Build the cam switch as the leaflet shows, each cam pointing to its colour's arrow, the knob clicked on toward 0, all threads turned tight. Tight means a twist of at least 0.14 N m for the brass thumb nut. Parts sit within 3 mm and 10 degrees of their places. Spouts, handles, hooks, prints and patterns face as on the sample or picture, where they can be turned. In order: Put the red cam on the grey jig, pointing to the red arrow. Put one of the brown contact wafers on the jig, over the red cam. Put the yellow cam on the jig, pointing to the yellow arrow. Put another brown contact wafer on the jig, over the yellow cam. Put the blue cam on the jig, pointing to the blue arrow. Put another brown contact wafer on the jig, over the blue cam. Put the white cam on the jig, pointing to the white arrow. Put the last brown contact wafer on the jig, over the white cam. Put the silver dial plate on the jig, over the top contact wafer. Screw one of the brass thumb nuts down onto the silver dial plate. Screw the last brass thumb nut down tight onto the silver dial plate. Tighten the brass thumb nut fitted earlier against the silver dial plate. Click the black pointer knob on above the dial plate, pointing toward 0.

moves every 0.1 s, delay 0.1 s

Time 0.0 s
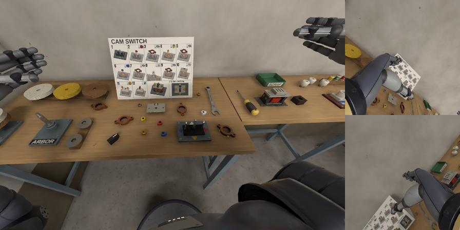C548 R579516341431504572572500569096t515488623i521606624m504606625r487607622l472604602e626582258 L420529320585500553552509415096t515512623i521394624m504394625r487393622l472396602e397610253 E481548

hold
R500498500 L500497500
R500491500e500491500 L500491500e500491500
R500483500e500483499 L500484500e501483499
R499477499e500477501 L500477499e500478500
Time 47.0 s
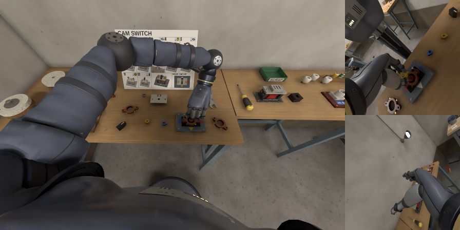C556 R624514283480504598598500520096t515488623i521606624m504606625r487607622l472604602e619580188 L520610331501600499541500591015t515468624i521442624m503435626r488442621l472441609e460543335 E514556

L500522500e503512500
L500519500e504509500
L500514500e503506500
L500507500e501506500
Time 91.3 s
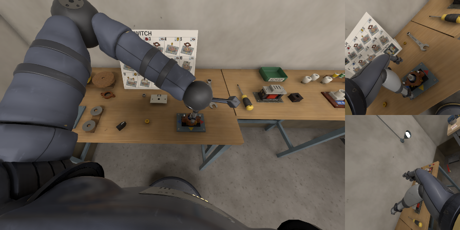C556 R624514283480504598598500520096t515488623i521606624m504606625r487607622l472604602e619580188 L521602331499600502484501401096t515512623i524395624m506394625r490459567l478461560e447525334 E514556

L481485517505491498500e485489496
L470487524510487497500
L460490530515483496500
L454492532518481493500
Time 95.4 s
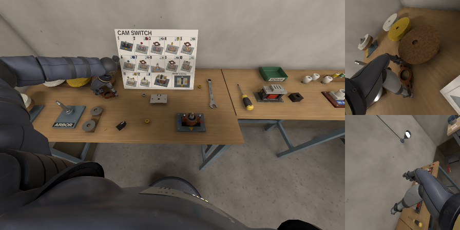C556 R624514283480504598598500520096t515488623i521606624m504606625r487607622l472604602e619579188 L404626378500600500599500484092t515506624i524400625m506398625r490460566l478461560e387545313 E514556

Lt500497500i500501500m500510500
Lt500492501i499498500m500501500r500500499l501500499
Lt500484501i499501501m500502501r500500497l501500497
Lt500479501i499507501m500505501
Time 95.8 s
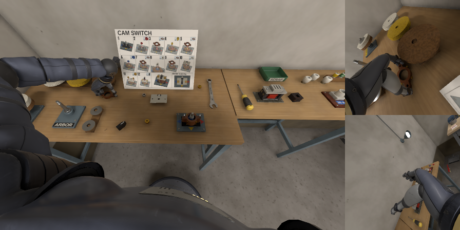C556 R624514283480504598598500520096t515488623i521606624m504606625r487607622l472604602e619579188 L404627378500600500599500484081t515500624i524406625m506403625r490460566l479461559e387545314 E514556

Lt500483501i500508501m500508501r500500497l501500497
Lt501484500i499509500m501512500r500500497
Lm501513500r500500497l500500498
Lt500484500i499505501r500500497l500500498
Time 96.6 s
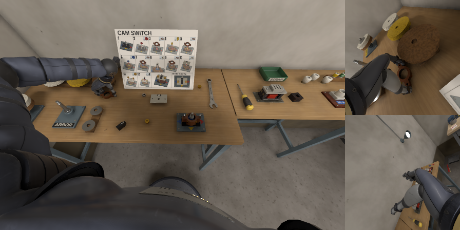C556 R624514283480504598598500520096t515488623i521606624m504606625r487607622l472604602e619579188 L404627378500600500599500484076t515497625i525410627m505402625r490460559l479460554e387545314 E514556

L501483500500501500500e497492497
L505473498500508500500r500499499l500499499e492487491
L511468496500517500500
L522467490500526500500
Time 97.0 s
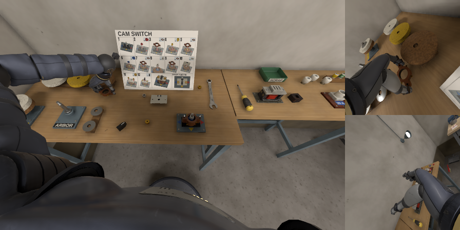C556 R624515283480504598598500520096t515488623i521606624m504606625r487607622l472604602e619580187 L406619377500600500597500475076t515497625i524410626m505402625r490459557l478459552e386543312 E514556

L533467486500532500500m502512500r499499499
L541472483500535500500
L545477482500536499500e491495487
L548482481500536499500e496493492
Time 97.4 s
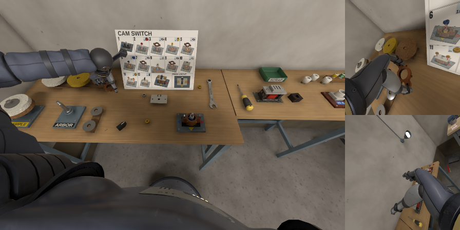C556 R624514283480504598598500520096t515488623i521606624m504606625r487607622l472604602e619580187 L418607372500600500579500438076t515497625i524410626m505402625r490458556l478459551e379540304 E514556

L549485481500535500500
L549488481500535500500
L549490480499536499500
L550491480499536499500
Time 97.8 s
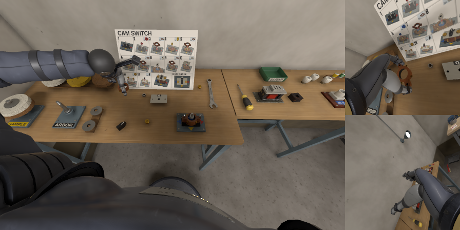C556 R624514283480504598598500520096t515488623i521606624m504606625r487607622l472604602e619580188 L442600363500600500529501404076t515497625i524410626m505402625r490458556l478458551e378537302 E514556

L550493480500535499500e508494508
L551495480500535499500e510493511
L551496481500535499500e512492513
L551497481500536499500e516493516
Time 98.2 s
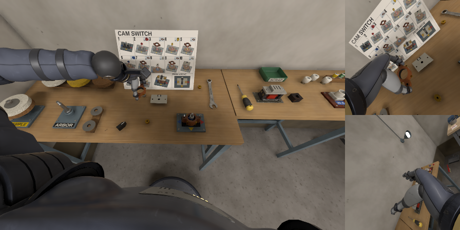C556 R624514283480504598598500520096t515488623i521606624m504606625r487607622l472604602e619580187 L464597354500600500476500403076t515497625i524410626m505402625r490458556l478459551e381535305 E514556

L550498480500536500500e520492519
L550500480499535500500e524491522
L551501481499535499500e527491523
L551502481500535499500e531492524
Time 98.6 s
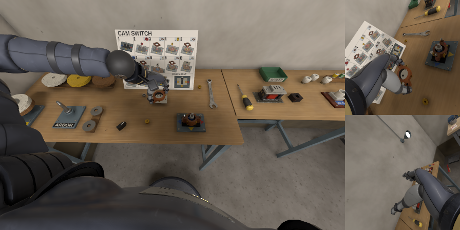C556 R624514283480504598598500520096t515488623i521606624m504606625r487607622l472604602e619580188 L486596345499600500430500429076t515497625i524410626m505402625r490458556l478459551e389531313 E514556

L551504481500535499500e536494525
L551506481499535499500e540497526
L549508482499534499500t499484500i498504500m503513500r500499500e542502525
L542511484499530499500
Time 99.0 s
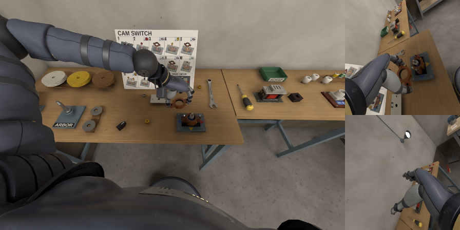C556 R624514283480504598598500520096t515488623i521606624m504606625r487607622l472604602e619580188 L507598336500600500403500475076t515497625i524410626m505402625r490458556l478459551e405528324 E514556

L534513487500525499500
L520514493500517499500
L509514497500509499500
L502509499500504500500
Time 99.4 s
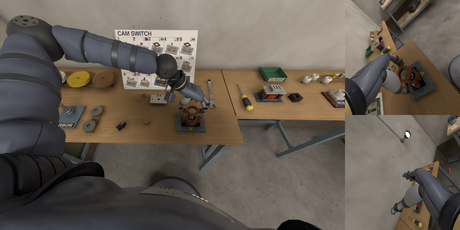C556 R624514283480504598598500520096t515488623i521606624m504606625r487607622l472604602e618580187 L519604331500600500400500507076t514497625i524410626m506402625r490457556l478458551e418533331 E514556

L500503500500501500500
hold
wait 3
L500501500t501484500i497505500
L500504500500499500500
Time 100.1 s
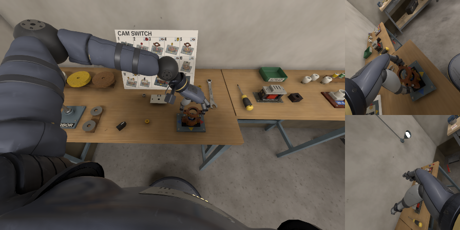C556 R624514283480504598598500520096t515488623i521606624m504606625r487607622l472604602e619580187 L520605331500600500400500509076t514497625i524410626m506402625r490457556l478458551e420535332 E514556

L500508500
L500510499
L500510500500500499500
L500509500e503503501
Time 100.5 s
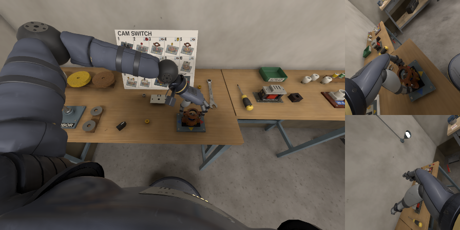C556 R624514283480504598598500520096t515488623i521606624m504606625r487607622l472604602e619580187 L520608331500600500400500508076t515497625i524410626m506402625r490457556l478458551e420537332 E514556

L500507500
hold
L500501500
hold
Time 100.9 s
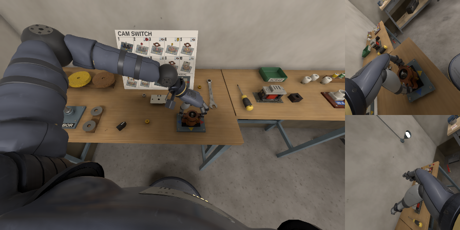C556 R624514283480504598598500520096t515488623i521606624m504606625r487607622l472604602e619580187 L520612331501600500400501508076t515498625i524410626m506402625r490457556l478458551e420538333 E514556

hold
L500502500
L500505500
L500507500t502483500i497504500
L500509500
L500510500
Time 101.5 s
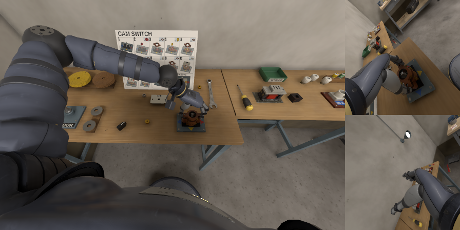C556 R624514283480504598598500520096t515488623i521606624m504606625r487607622l472604602e619580188 L520612331502600500400502508076t515498625i524410626m506403625r490457556l478458551e421539333 E514556

L500510500t502482500m501511500
hold
hold
hold
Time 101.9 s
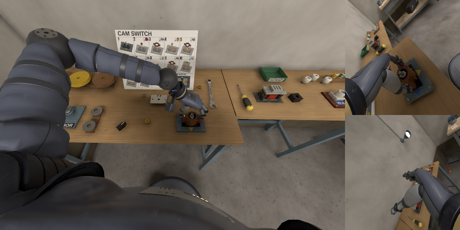C556 R624515283480504598598500520096t515488623i521606624m504606625r487607622l472604602e619580187 L520615331501600500400501508076t515498625i524410626m506403625r490457556l478458551e421540333 E514556

L500501500t501491500i499502500m501506500
Lt501500500i501500500m501500500
Lt500501500i500498500m500499500
Lt500502500i500497500m500497500
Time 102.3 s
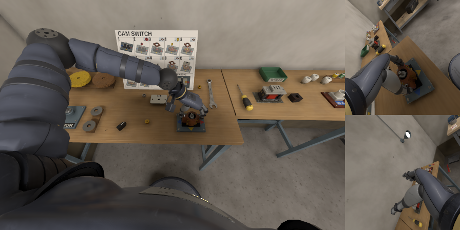C556 R624514283480504598598500520096t515488623i521606624m504606625r487607622l472604602e619580187 L520615331501600500400501508078t515499624i524410626m506402625r490457556l478458551e421540333 E514556

Lt500503500i499496500m500496500
Lt500509500i499489500m500493500r500501502l500500501
Lm500495500r500500504l500501504
Lm500499500r500501503l500501503
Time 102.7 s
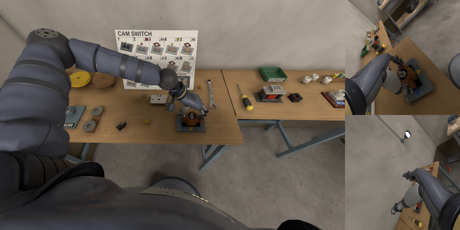C556 R624514283480504598598500520096t515488623i521606624m504606625r487607622l472604602e619580187 L520615331501600500400501508089t515504625i524403626m506397625r490457557l478458552e421540333 E514556

L500499500i500499500m500502500r500503504l501502505
L500491500r500502504
L500481500t500495501i500501500m500504500r500501506l501501504
L499472501500499500500t500489500i500511500m500511500e494482496
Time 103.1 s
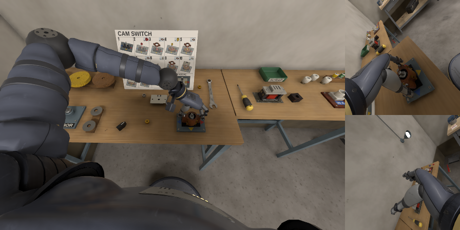C556 R624514283480504598598500520096t515488623i521606624m504606625r487607622l472604602e619580187 L520615331501600500400501508096t515509624i523398626m506396625r490460561l478461556e421539333 E514556

L497467502501496500500t500495500m500511500e491478494
L490471508505488497500t500497499i501502499m500505500
L482479514509480494500i501498500
L476487516510477491500t500493501i500502500m500503500r500500499e466502485
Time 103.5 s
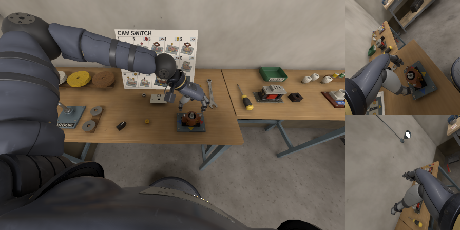C556 R624514283480504598598500520096t515488623i521606624m504606625r487607622l472604602e619580187 L518601333503600504400503499079t515501624i523407625m506407625r490460566l479461559e416531330 E514556

L475491517511477488500t499497500i500503500m500502500r501500500e460530485
L473495521512476486500t500493501m500503500r500500499e458548482
L470498526512472484500t500501500m501500500r500500501e460550478
L466501530508469484500
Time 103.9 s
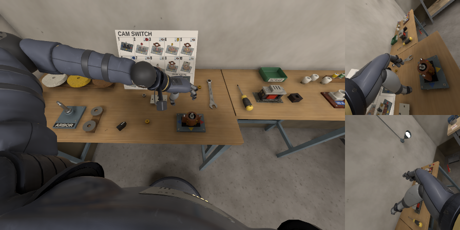C556 R624515283480504598598500520096t515488623i521606624m504606625r487607622l472604602e618580187 L508597341515596523408522467072t515496625i524409625m506409625r490460566l479461559e399541323 E514556

L465504532501468486500
L465507533493468490500
L468511532486469495500
L471516530482470500500
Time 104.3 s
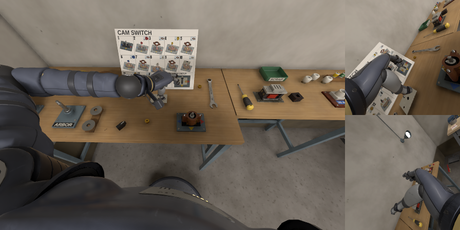C556 R624513283480504598598500520096t515488623i521606624m504606625r487607622l472604602e619579188 L494597355520592533439538431074t515497625i524408625m507409625r490460567l479461559e388553315 E514556

L476520527479471504500e515493514
L481524523480472506500
L486528517483473507500
L492528510488479506500
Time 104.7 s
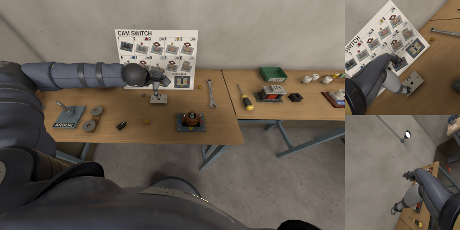C556 R624514283480504598598500520096t515488623i521606624m504606625r487607622l472604602e619580187 L482606366507599511476513404074t515498625i524408625m507409625r490460567l479461559e394552319 E514556

L497521505494487503500
L499513501498494501500
hold
hold
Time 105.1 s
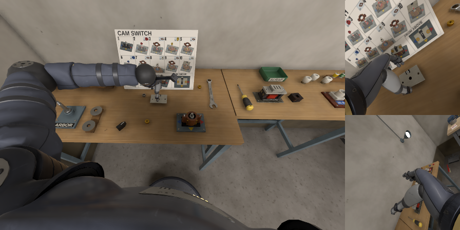C556 R624514283480504598598500520096t515488623i521606624m504606625r487607622l472604602e619580187 L479616369500600500498500400074t515498625i524408625m507409625r490460567l479461559e400555323 E514556

L500500500500500500500
hold
hold
hold
L500503499
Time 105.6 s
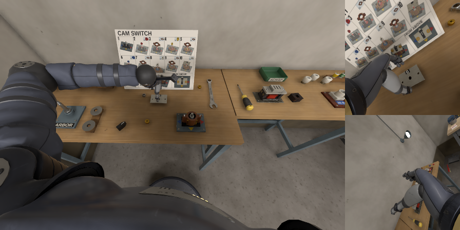C556 R624514283480504598598500520096t515488623i521606624m504606625r487607622l472604602e619580187 L479616369500600500498500400074t515498625i524408625m507409625r490460567l479461559e401556324 E514556

L500507499
L500513500
L500517501
L500517500
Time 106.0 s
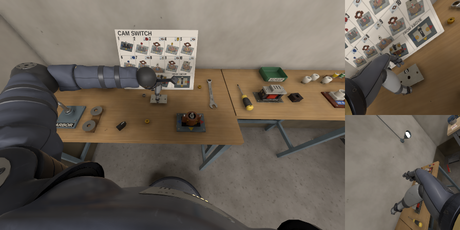C556 R624514283480504598598500520096t515488623i521606624m504606625r487607622l472604602e619580187 L479619369500600500498500400074t515498625i524408625m507409625r490460567l479461559e401557324 E514556

L499514500t500497500i500504500m499504500
L500510500t500490500i500512500m499512500e502501501
L500506500t500490500i500512500m500512500
L500503500t500490500i500506500m500506500
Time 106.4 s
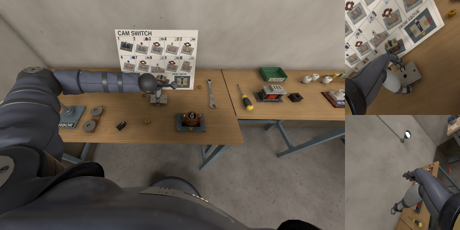C556 R624514283480504598598500520096t515488623i521606624m504606625r487607622l472604602e619580187 L479625369500600500498500400065t515494625i524414625m506414625r490460567l479461559e402559324 E514556

Lt500499500i499500500m500500499r500500499
Lt500495500i499502500m500502499r500500498l500500499
Lt500491499i500504499m500505499r500500497l501500497
Li500505500r500500497
Lt500490500i500506500m500506500r500500497l501499497
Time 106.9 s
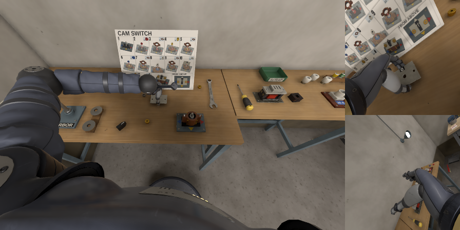C556 R624514283480504598598500520096t515488623i521606624m504606625r487607622l472604602e619580187 L479626369500600500498500400058t515491625i523418625m506418625r490460565l479461558e402559324 E514556

Lt501490500r500500497
Lr500500497l500500498
Lr500500497l500500498
hold
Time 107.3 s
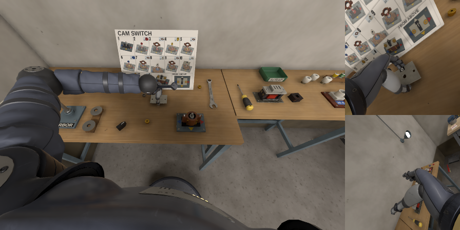C556 R624514283480504598598500520096t515488623i521606624m504606625r487607622l472604602e619580187 L479626369500600500498500400058t515491625i524418626m506418625r490460561l479460555e402559324 E514556

Lr500499497l500499498
hold
L500499500
L500492500r499499499l500499499
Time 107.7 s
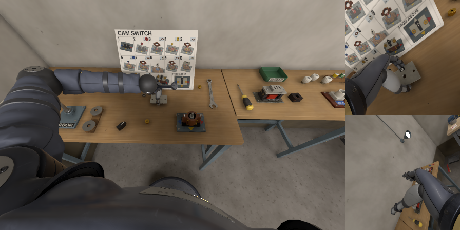C556 R624514283480504598598500520096t515488623i521606624m504606625r487607622l472604602e619580187 L479626369500600500498500400058t515491625i524418626m506418625r490459557l479459552e402559324 E514556

L501483500
L503470498
L507462494r500499499
L514459488
